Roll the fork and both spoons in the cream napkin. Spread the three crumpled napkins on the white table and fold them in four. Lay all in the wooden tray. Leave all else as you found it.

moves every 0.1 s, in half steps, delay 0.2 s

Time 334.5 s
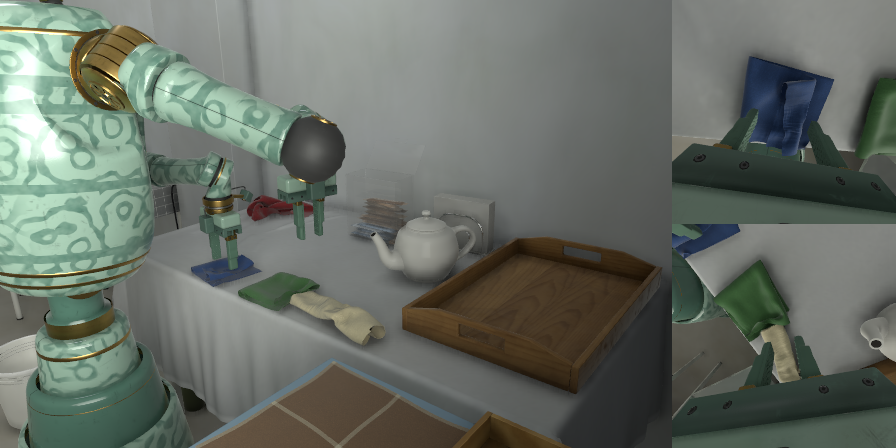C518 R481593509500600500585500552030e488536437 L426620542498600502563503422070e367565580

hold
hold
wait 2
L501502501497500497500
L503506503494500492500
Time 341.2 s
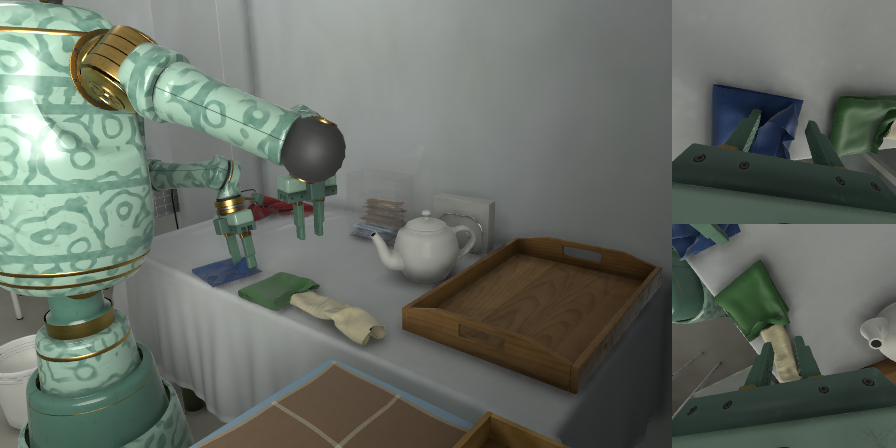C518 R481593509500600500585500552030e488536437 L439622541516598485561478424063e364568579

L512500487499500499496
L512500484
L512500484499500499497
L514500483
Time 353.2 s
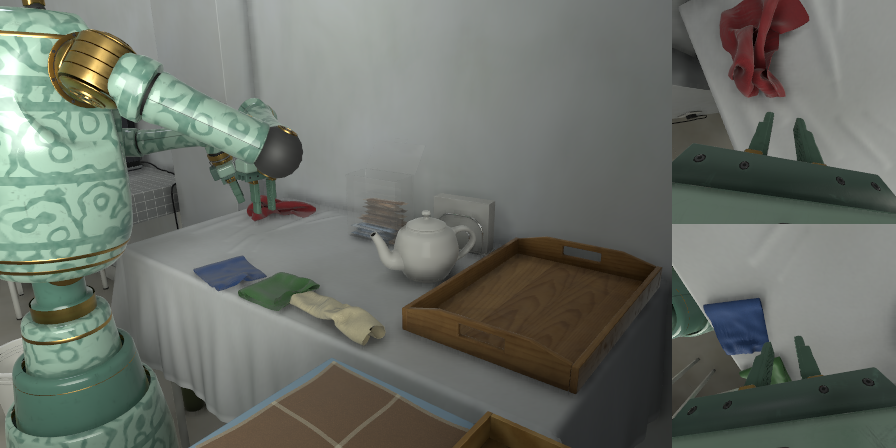C518 R452593558500600500576500565030e469545488 L423607633526594523528515405029e337556616

L506508508491468489500
L506506508493470490500
L507506507494472489500
L509504505494474489500
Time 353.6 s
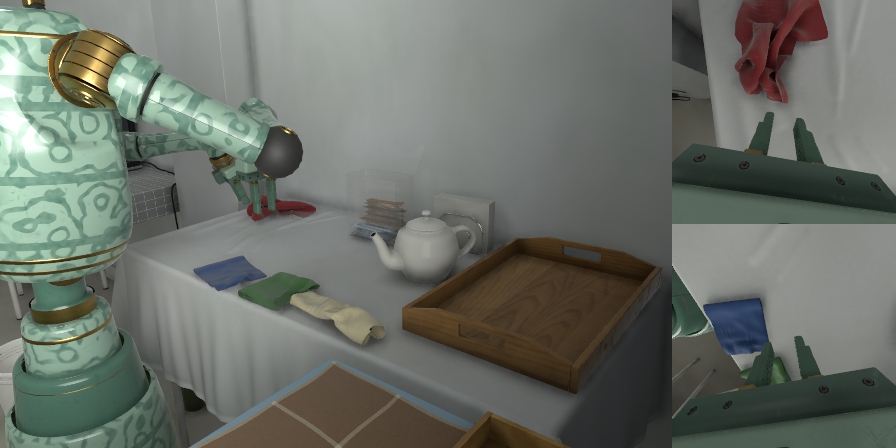C518 R452593558500600500576500565030e469545488 L425609634528593524551506414029e337558614

L506504506494478492497
L503504506494480492497
L504504504496482493500
L504502504496484493500
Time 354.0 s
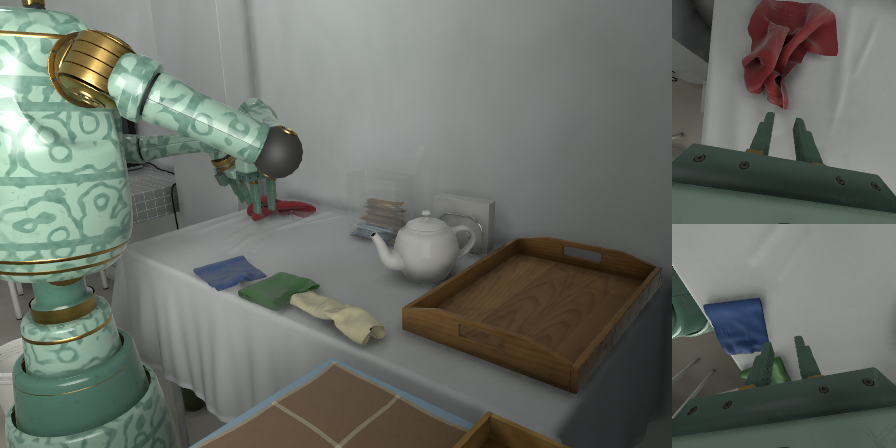C518 R452593558500600500576500565030e469545488 L426610636530592525567498426026e338560612

L503502503497488494500
L501502501498492496500
L500500500499496499500
hold
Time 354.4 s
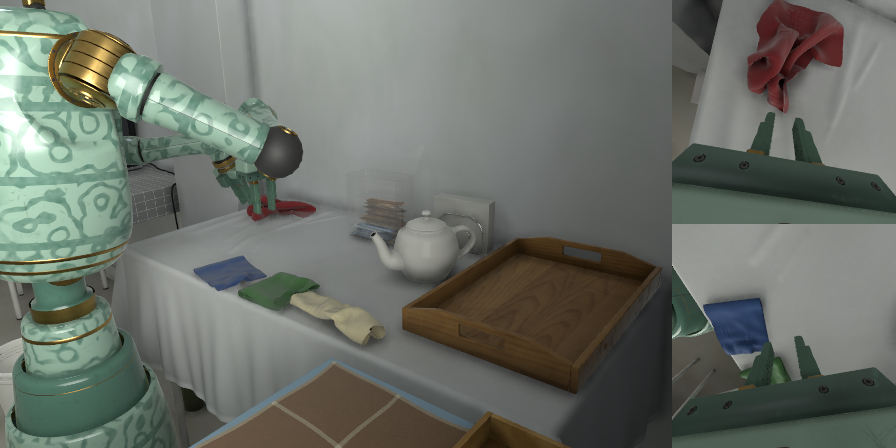C518 R452593558500600500576500565030e469545488 L427611637531591526575492434026e339561611

L500498500500498500500
hold
hold
hold
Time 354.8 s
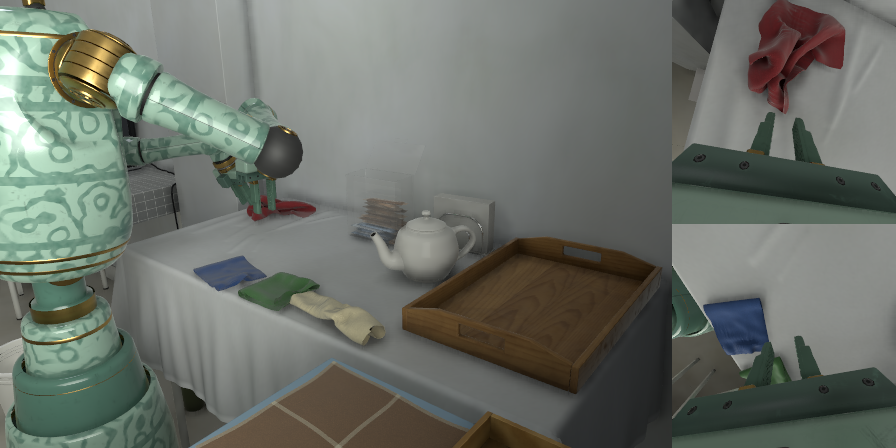C518 R452593558500600500576500565030e469545488 L427611637531591526577492436026e339561610

hold
hold
L497498500
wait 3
L501504501
L504508504499500499500
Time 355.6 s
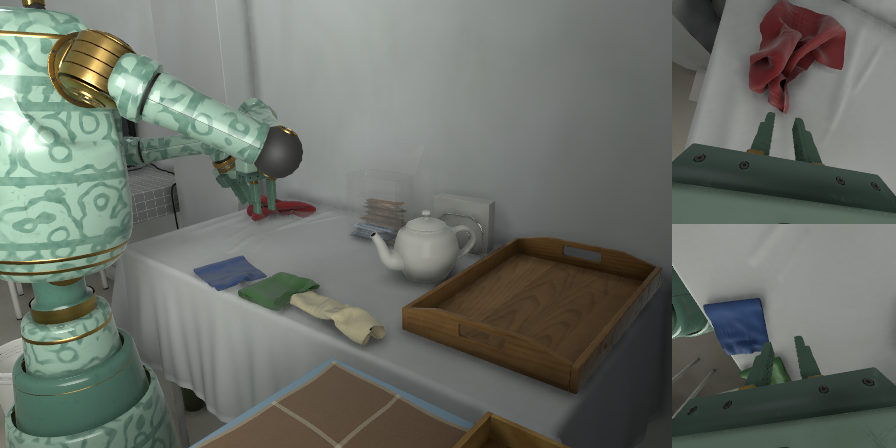C518 R452593558500600500576500565030e469545488 L427611637531591526577492436026e339561610

L509514505
L510520507498502496500
L511526508498502496500
L513528510497500497500
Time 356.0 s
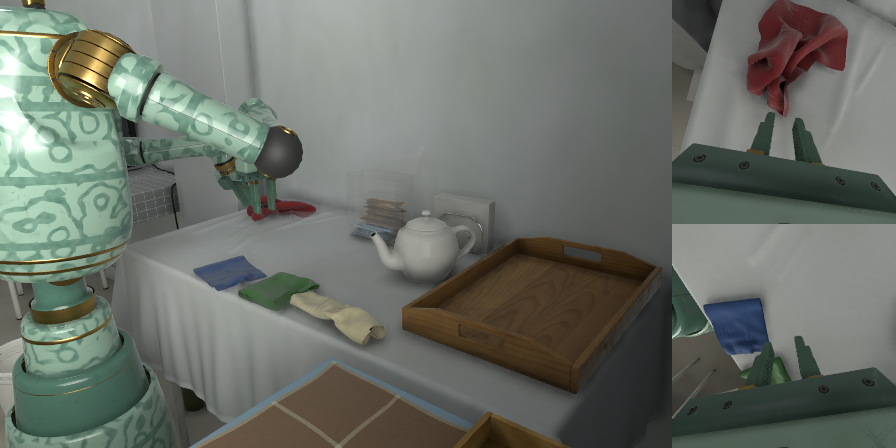C518 R452593558500600500576500565030e469545488 L428614638532591525577491436026e340561610

L513524510497500497500
L510520510
L507516507500502497500
L504512504
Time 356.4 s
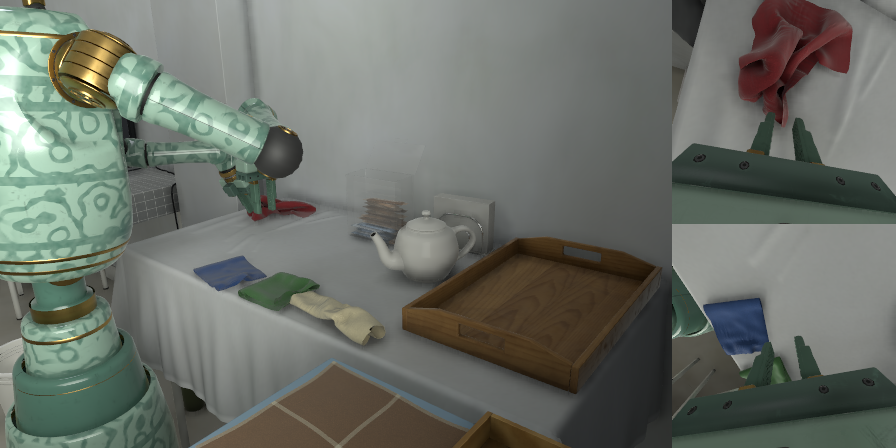C518 R452593558500600500576500565030e469545488 L431619640534591523576488436026e343560609

L501506501499500499500
hold
hold
L500498500500500500492
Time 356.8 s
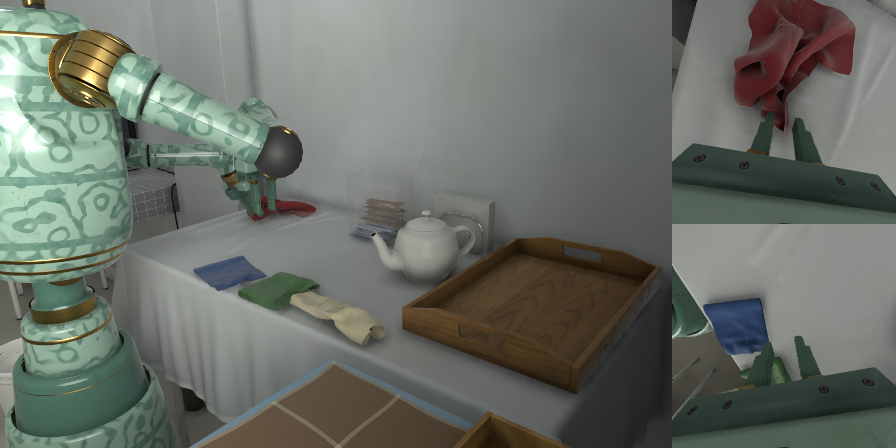C518 R452593558500600500576500565030e469545488 L432622641535591522575486436026e344560608

hold
hold
hold
L497500500500500500494
hold
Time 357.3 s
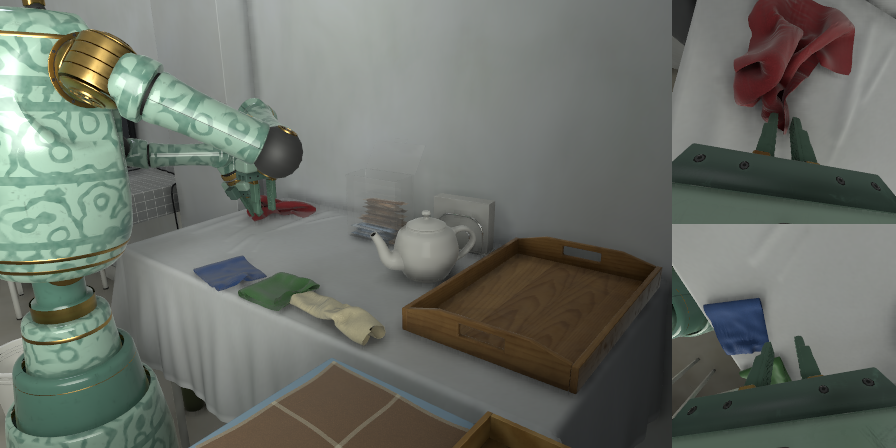C518 R452593558500600500576500565030e469545488 L432622641535591522575486436018e345560608

hold
L500498500
L500498500500500500496
hold
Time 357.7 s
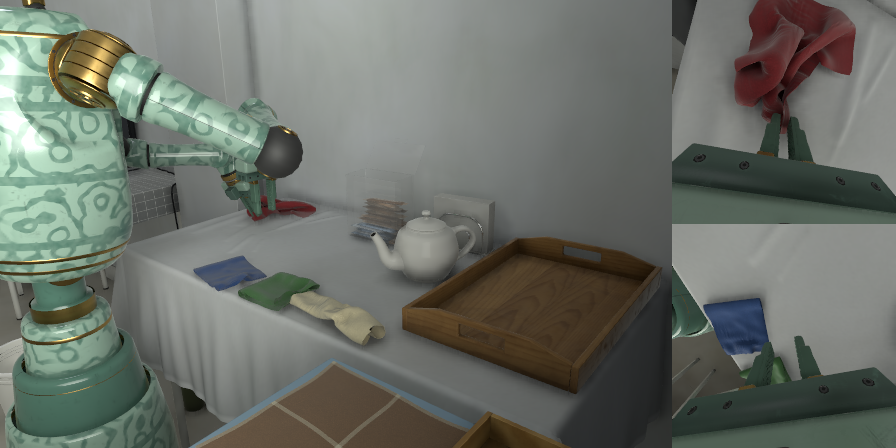C518 R452593558500600500576500565030e469545488 L432622641535591522575486436012e344560608

hold
hold
L499498499500500500495
hold
hold
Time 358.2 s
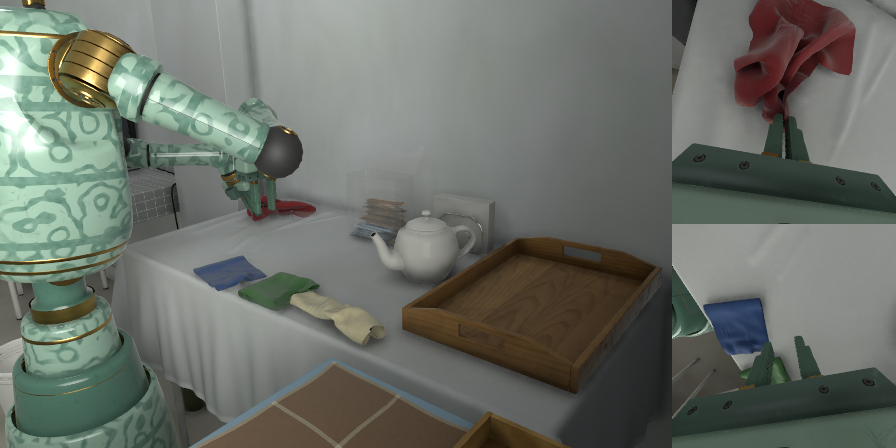C518 R452593558500600500576500565030e469545488 L432622641535591522575486436002e344560608

hold
L496494499503506500500
L493486496504512501500
L489478492507522504500
L486472489509528505500
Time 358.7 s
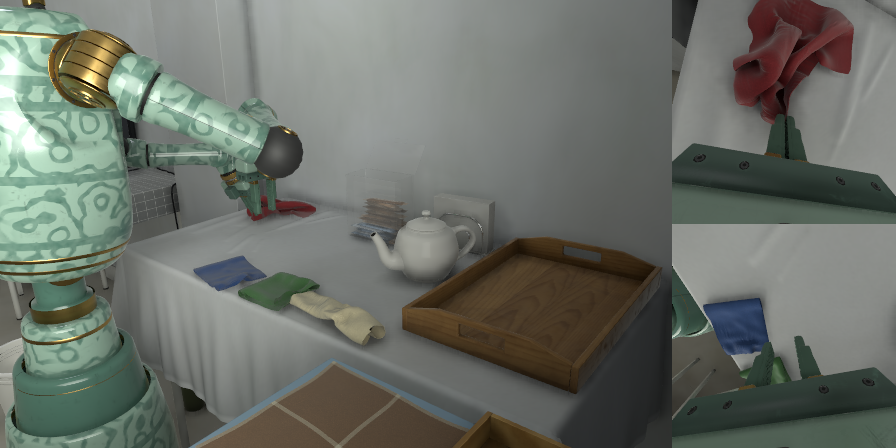C518 R452593558500600500576500565030e469545488 L432621641536591522574487434002e344560609

L484470488511532505500
L483470486511534505500
L478472485511534505500e468490522
L476476485511532505500
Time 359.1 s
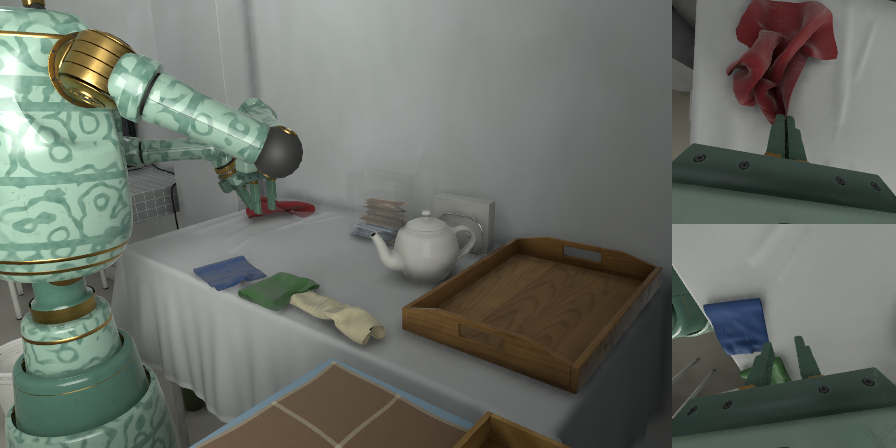C518 R452593558500600500576500565030e469545488 L429615639537590521558495419002e339560611

L474478484510534507500
L471480481510534507500
L468480478513536507500
L464480474513536507500
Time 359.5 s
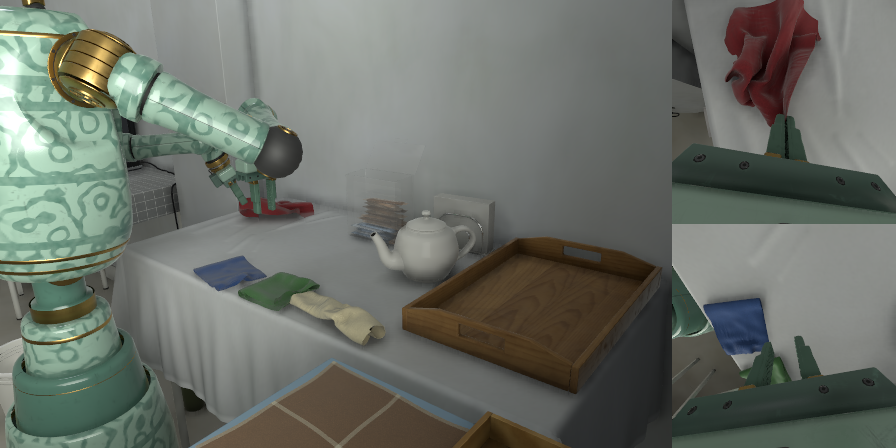C518 R452593558500600500576500565030e469545488 L423610635538590519537504407002e331558615

L463482473511534508500
L460484473511534508500
L461488474510532507500
L458490471510530507500
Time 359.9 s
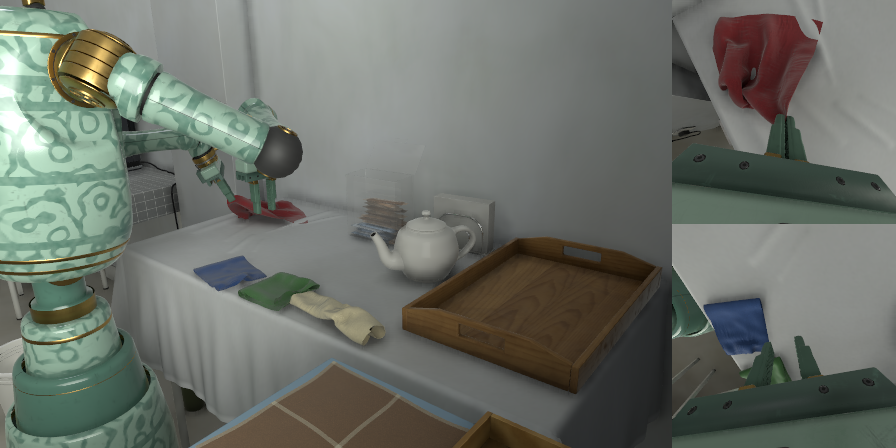C518 R452593558500600500576500565030e469545488 L416606630539591517512514402002e323557619

L458496471507528507500
L460498473507526507500
L458504471507522507500
L455510468509520508500
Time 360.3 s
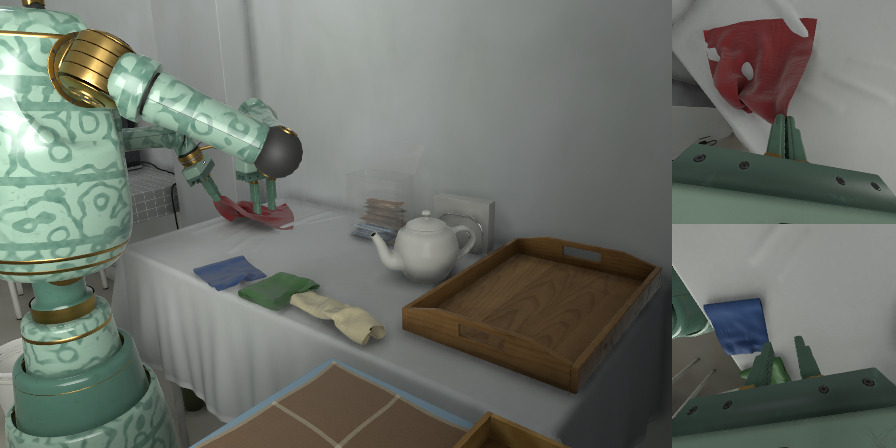C518 R452593558500600500576500565030e469545488 L407604624538591515489521403002e315555621

L454512467507520510500
L454514467506520508500
L453518466503518508500
L454518467503516508500
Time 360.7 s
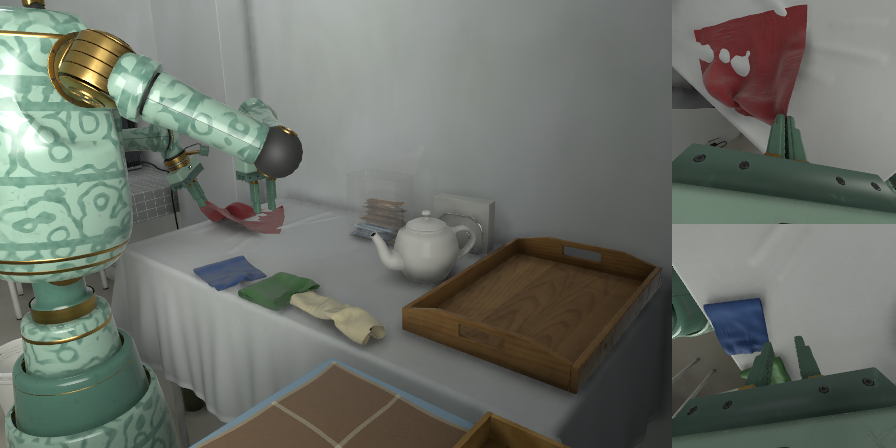C518 R452593558500600500576500565030e469545488 L397606617535593515473525407002e308554621

L454518467502512507500
L454516467500510506500
L451516464500508506500
L450518460500508506500
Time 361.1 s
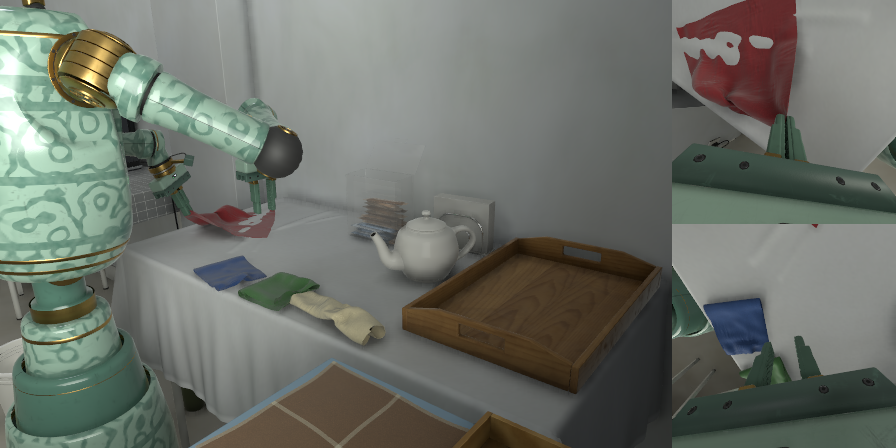C518 R452593558500600500576500565030e469545488 L387610611532594513462525411002e301553620

L450518460499506504500
L453518463496504504500
L464514471496504504500
L476508479
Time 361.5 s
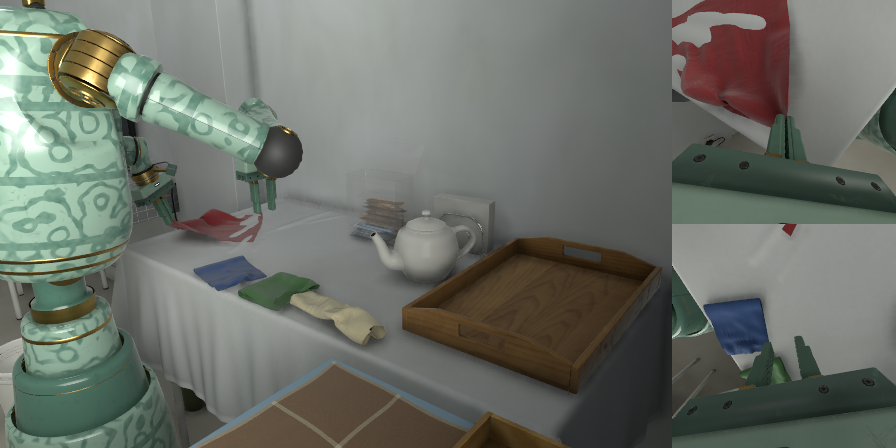C518 R452593558500600500576500565030e469545488 L377614602529595511457523413002e293553618

hold
L496500496
hold
hold
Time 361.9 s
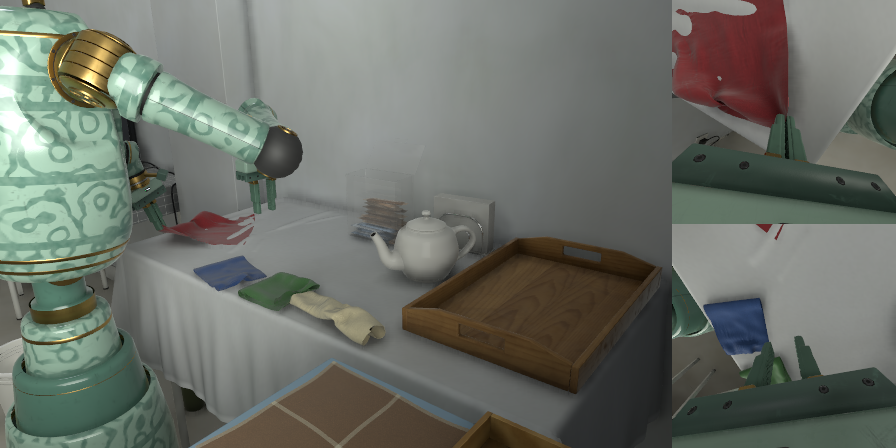C518 R452593558500600500576500565030e469545488 L372615599528596509455521413002e289552617

R493504510500494500500
R485510522500488500500
R473520537500480500500
R466526550500474500500
R459532560500468500500
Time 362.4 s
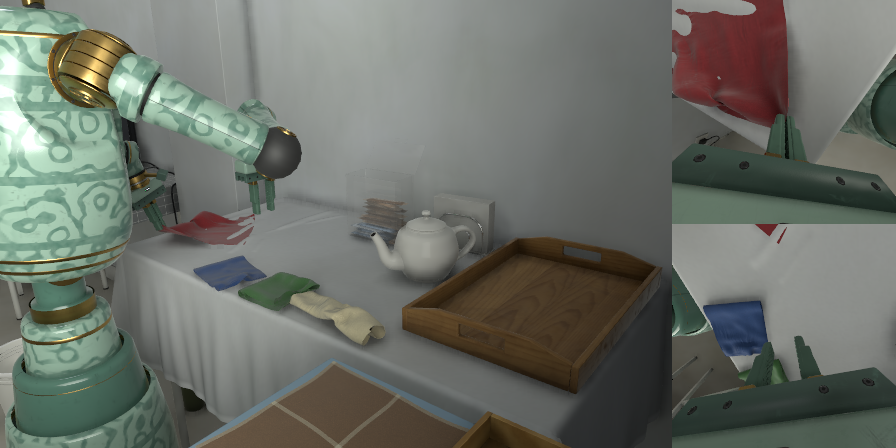C518 R450594560500600500573500569030e468546491 L372615599528596509455521413002e289552617

R456536563500466500500
R457536562503466500500 L500500500500502500500
R462534557503468500500
R466534550501470499500
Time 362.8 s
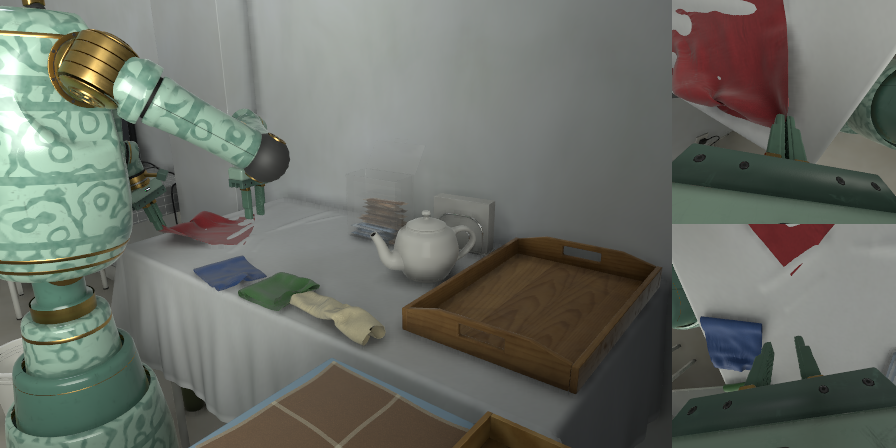C518 R443601572500600499556501583030e461551503 L372615599528596509455521413002e289552617

R468536547501470499500
R470538546503468500500
R473538546503468500500
R475536543501472499500
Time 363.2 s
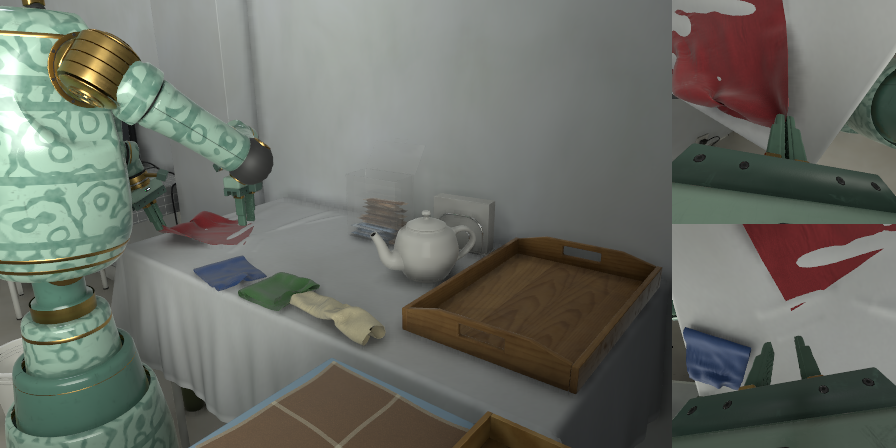C518 R435609584500600499536501593030e451554514 L372615599528596509455521413002e290552617

R478532537501476499500
R484524526503480500500
R490516516503486500500
R495508509
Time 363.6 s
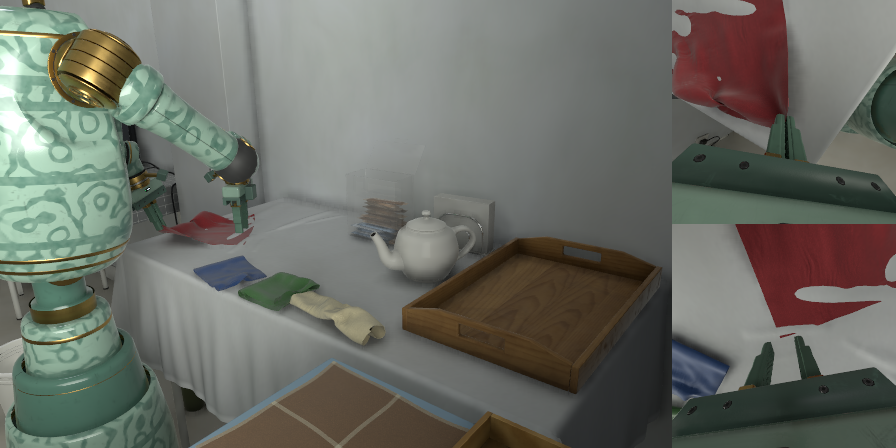C518 R430617593500600499515501599030e442555523 L372615599528596509455521413002e289552617

hold
hold
hold
R500506500
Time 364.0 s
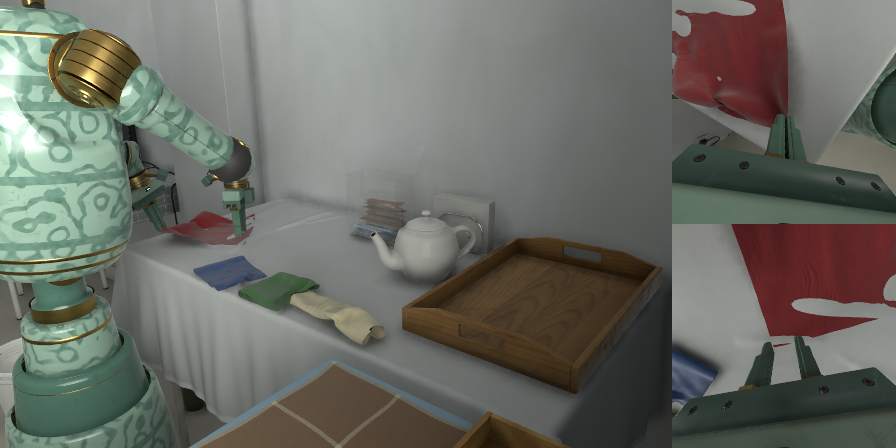C518 R429619595500600500509500600030e440555525 L372615599528596509455521413002e289552617

R501512501500500500503
R501518501
R503520503
R501518501
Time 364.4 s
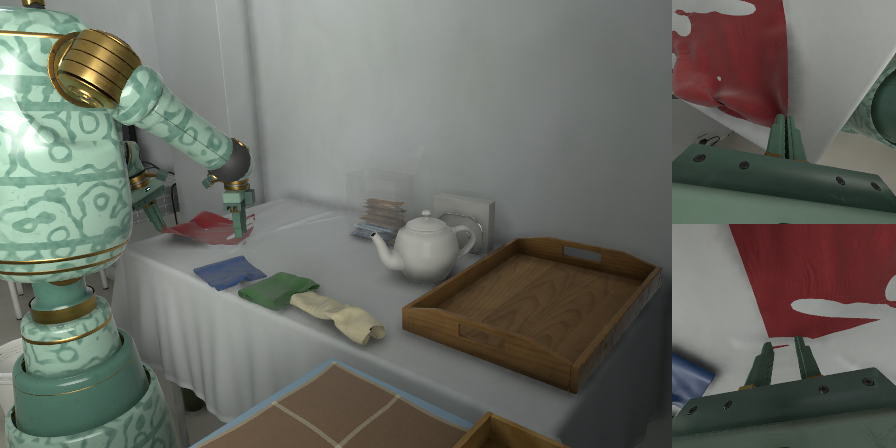C518 R429621595500600500509500600033e439555525 L372615599528596509455521413002e289552617

R500516500
R500512497
R500508500
R500504500
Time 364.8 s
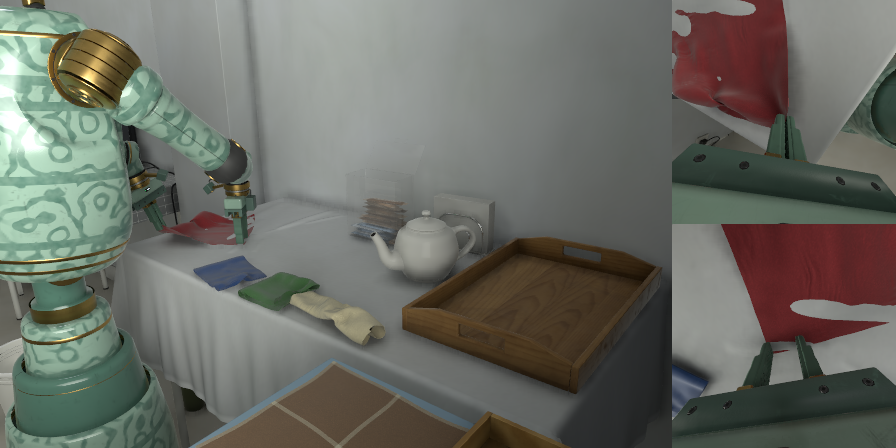C518 R429625596500600500509500600033e438556526 L372615599528596509455521413002e289552617

hold
hold
R500504500500500500495
hold
hold
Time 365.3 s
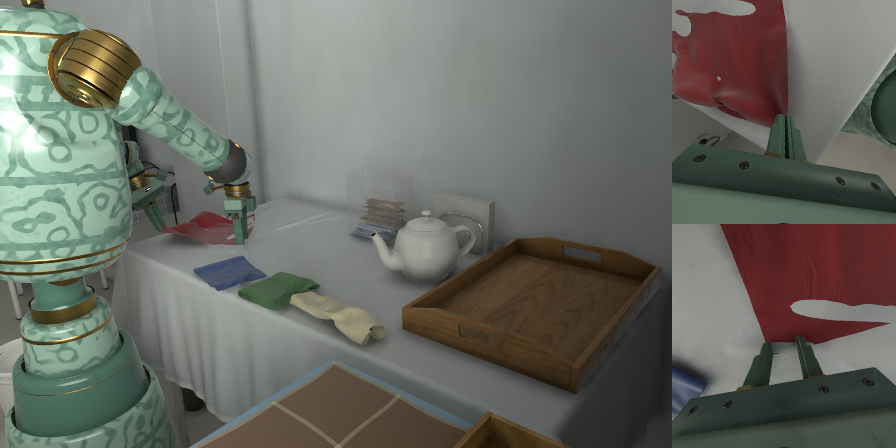C518 R429625596500600500509500600033e437556526 L372615599528596509455521413002e289552617

hold
R500504500500500500495
hold
hold
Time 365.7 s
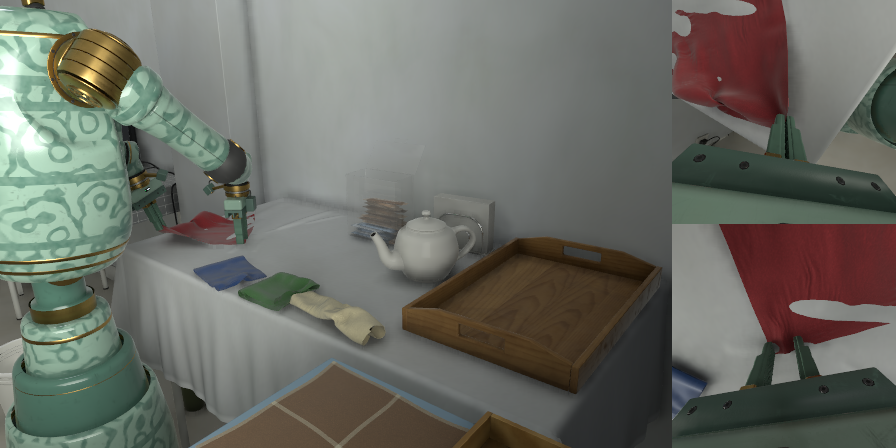C518 R429625596500600500509500600023e437556526 L372615599528596509455521413002e289552617

hold
R500504500500500500495
hold
R500504500
hold
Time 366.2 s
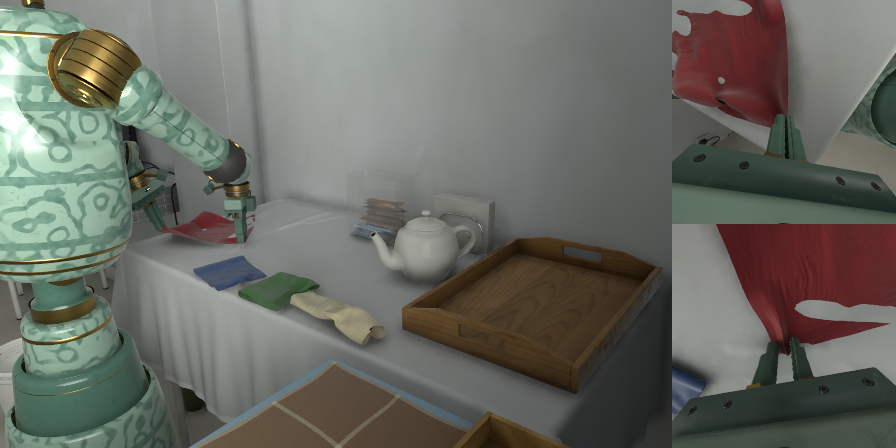C518 R429625596500600500509500600018e437556526 L372615599528596509455521413002e289552617

R500504500500500500496
R501504501
hold
hold
R500504500
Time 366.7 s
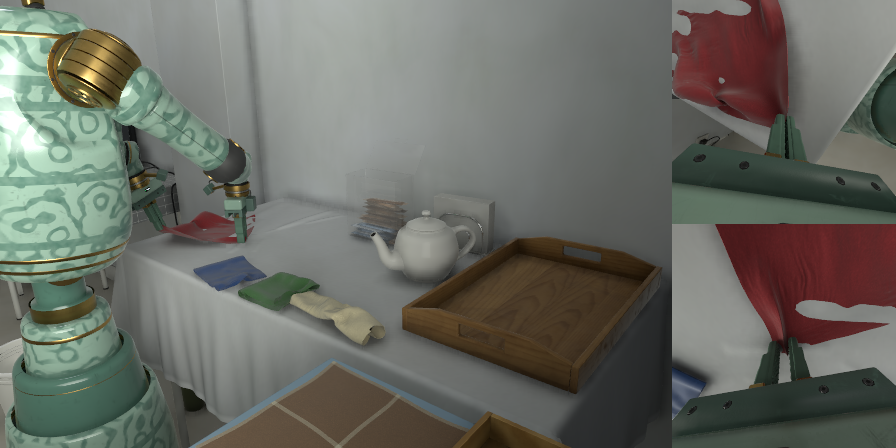C518 R429625596500600500509500600014e437556526 L372615599528596509455521413002e289552617

R500504500500500500495
hold
R500504500
hold
R500504500501500501497
hold
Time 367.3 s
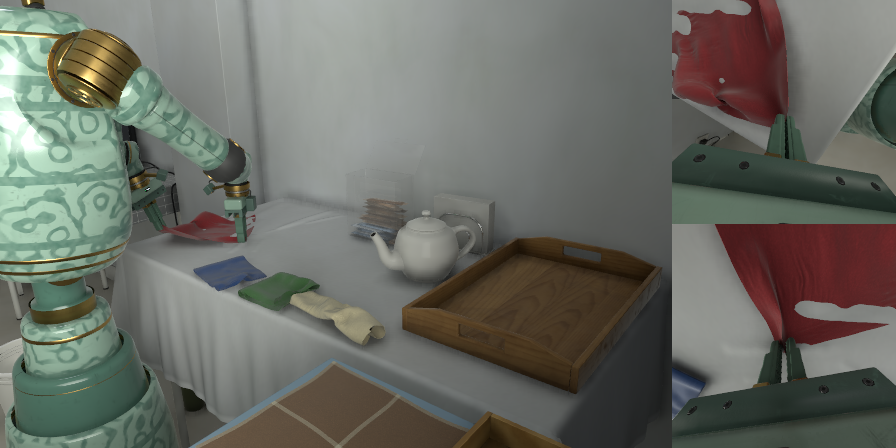C518 R429625596501600500509500600008e437555526 L372615599528596509455521413002e289552617

R500504500500500500505
hold
R500504500500500500495
hold
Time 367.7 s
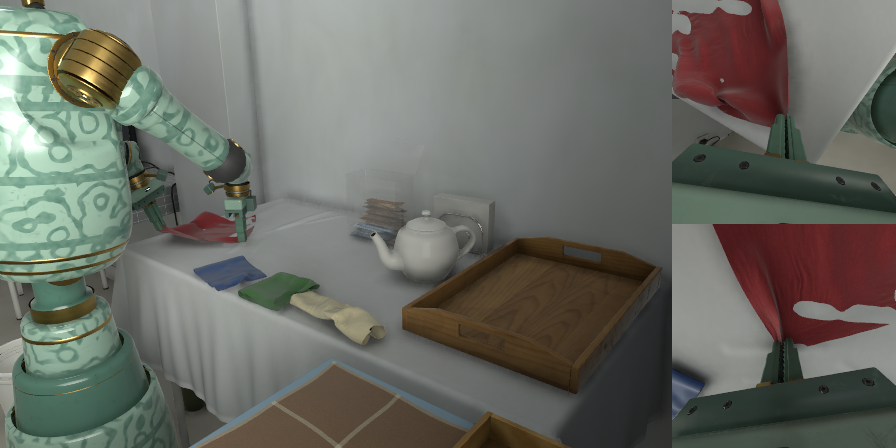C518 R429625597500600500509500600005e437555526 L372615599528596509455521413002e289552617

hold
hold
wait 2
R501496499500502500500 L500494503496500499500
R503484497500504500500 L502488507489500497500
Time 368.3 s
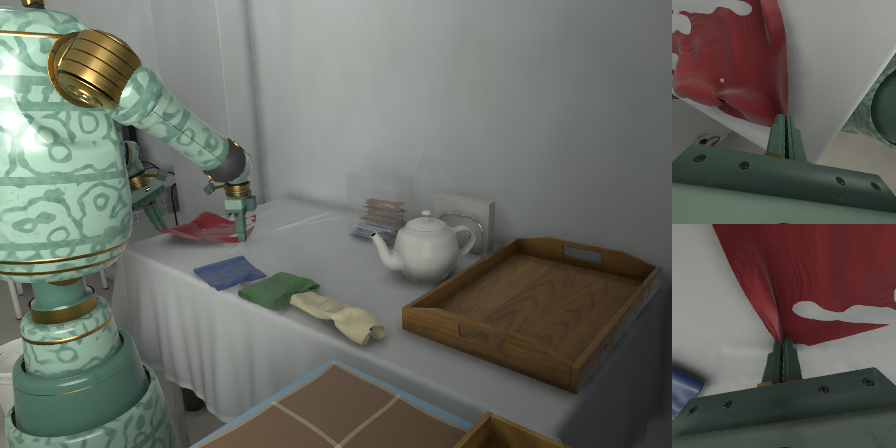C518 R429625597500600500509500600002e437555526 L372615599528596509455521413002e289552617

R503466494501506499500 L505478513481500493500
R504454493501508499500 L505470515477500492500
R504450493503508497500 L507464518480500492500
R504448496503510497500 L510462521484500493500
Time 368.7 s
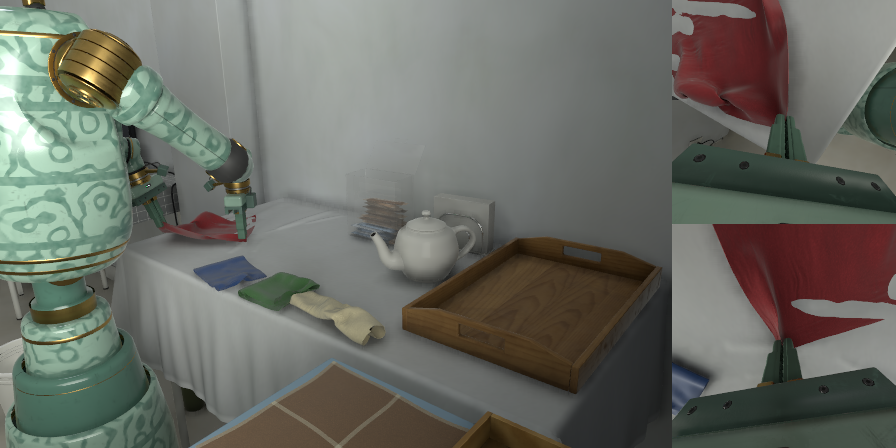C518 R430622596501600501511499599002e439555525 L373613600530595502455516412002e288549619

R507450496504512496500 L512462525493502496500
R507452496506514494500 L515460528500504497500
R510452496510520493500 L518454534506506497500
R510452498514522491500 L521452539507508496500
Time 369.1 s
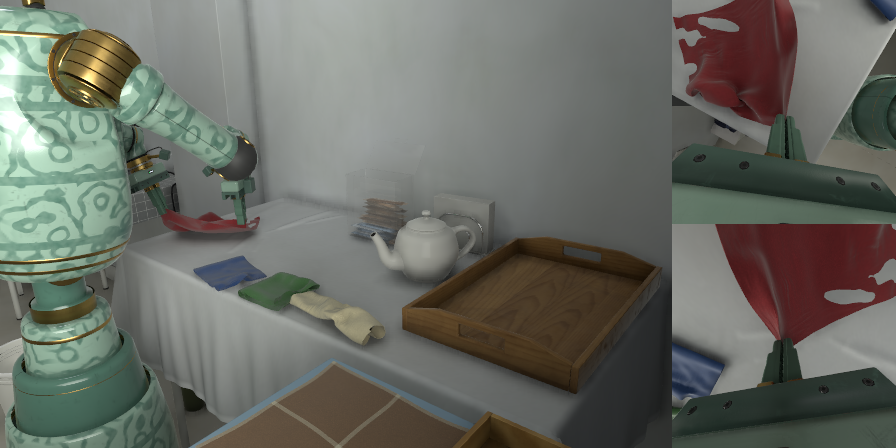C518 R431611595503600504518496598002e444554523 L375605605534594491456508411002e286543622

R513450501515524490500 L524448542510510496500
R513450501514524491500 L526446542510512496500
R511450503513522493500 L528448540510512496500
R511448503513520493500 L531446540511510494500
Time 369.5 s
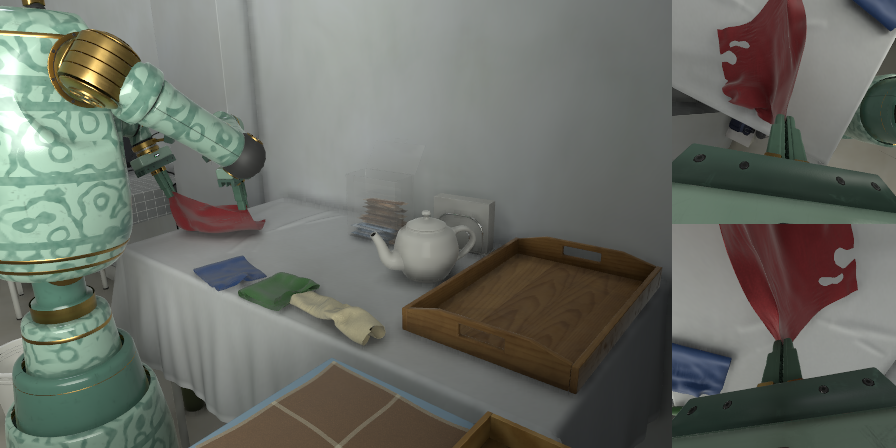C518 R433600595511599512533485593002e449552520 L379595613537593494451514414002e287538625

R511444505513520495500e510488501 L531442540510508493500
R511440508511520497500 L531440540508508494500
R513436510510518498500 L533434540510508496500
R513432512510518498500 L536432543511508494500
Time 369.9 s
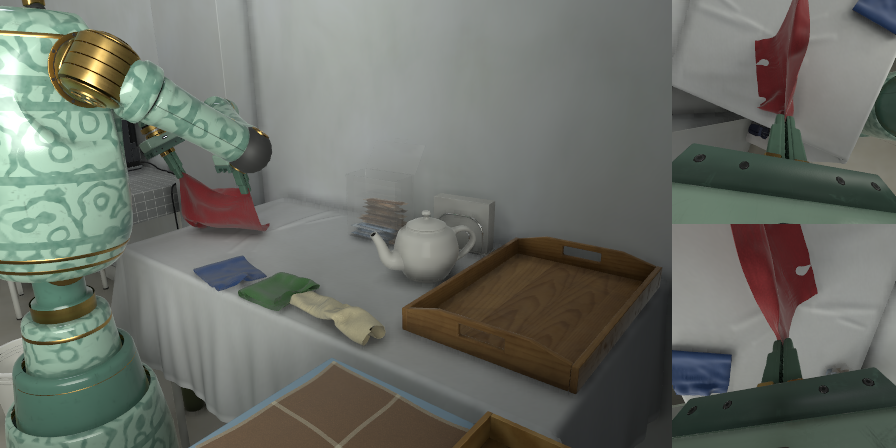C518 R436589596518596520546474585002e452549519 L386584622540592498445522419002e291535628

R516430512510518498500 L538430542511506494500
R514434514510518498500 L535432539511506494500
R514440514507516498500 L532438536508506494500
R512448511506512500500 L528448532507506496500
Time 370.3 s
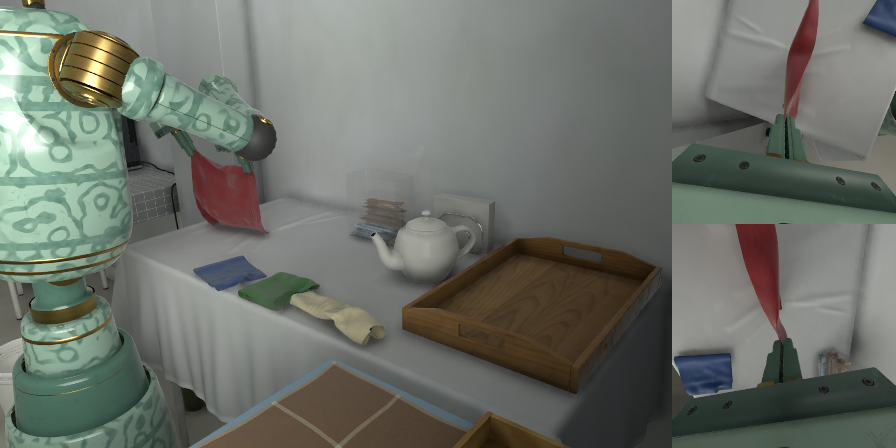C518 R438575598523594524557467576002e454543522 L393570631544590502442530424002e298531631

R509462508506508500500 L520462522506504497500
R507474504504506498500 L512474514506502497500
R503486500 L506486506
hold
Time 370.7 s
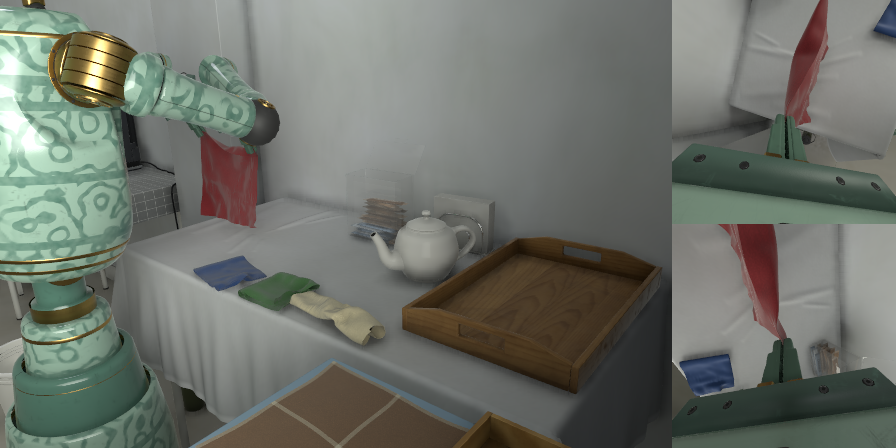C518 R441564601526593527563463568002e456536524 L399559638546588505440535428002e304528634

hold
R500500500
hold
hold
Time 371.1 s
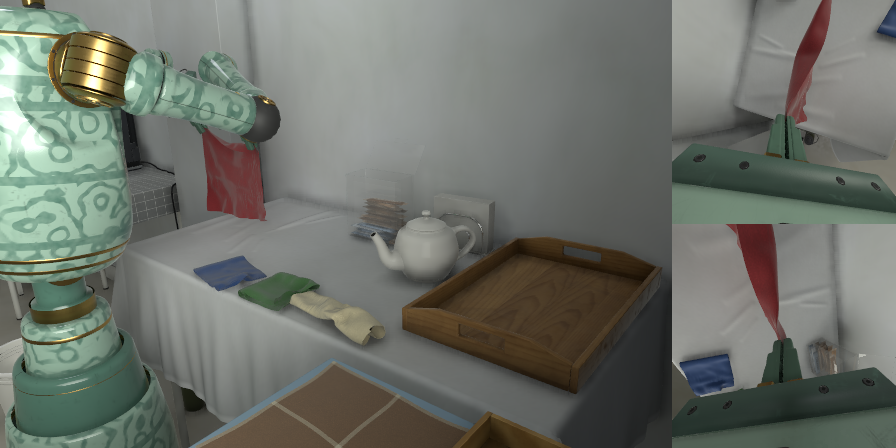C518 R442562601526593527564462567002e457535525 L400557639547588506440537429002e304527634

hold
hold
hold
hold
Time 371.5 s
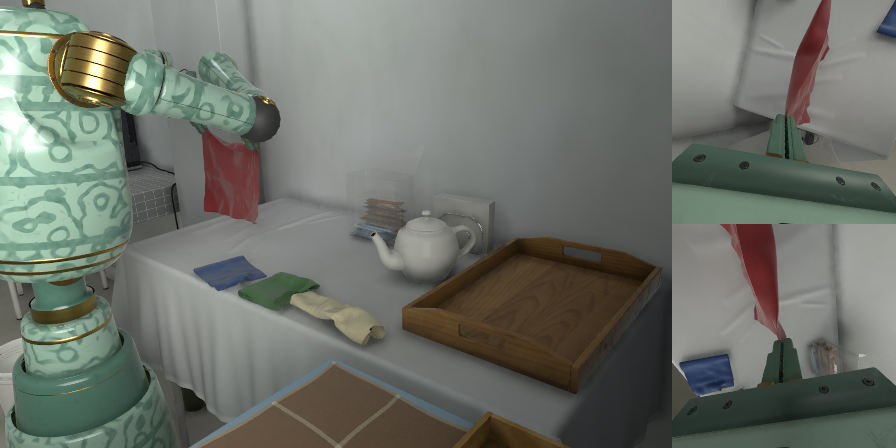C518 R442562601526593527564462567002e457535525 L400557639547588506440537429002e304527634

hold
hold
hold
hold
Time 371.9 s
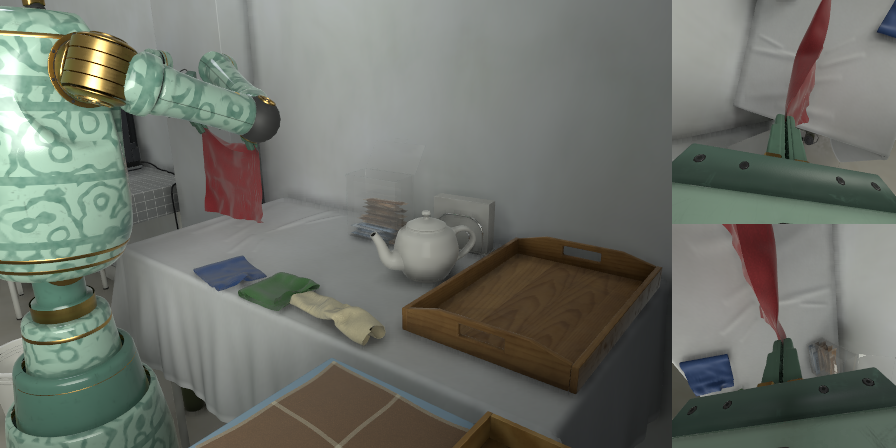C518 R442562601526593527564462567002e457535525 L400557639547588506440537429002e304527634

R509500508 L509500508503500503500
R520502519503500500500 L519502521506498503500
R532504530504500498500 L530504532510498504500
R538506536 L536504537511498505500
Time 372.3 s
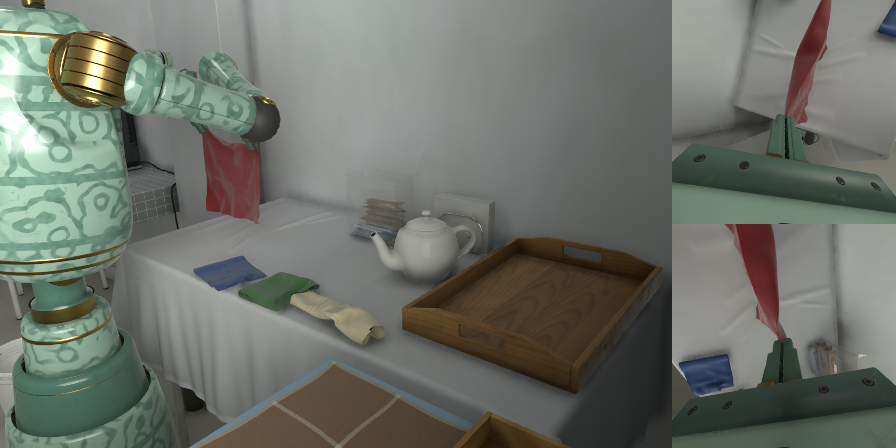C518 R442562602526593527564462567002e456535525 L401557640547588506440537429002e305527634

R532506533503500497500 L532504533511496505500
R523508525 L523508525509496503500
R509512508503500497500 L507514507
R494518494e496522493 L493518493503500500500
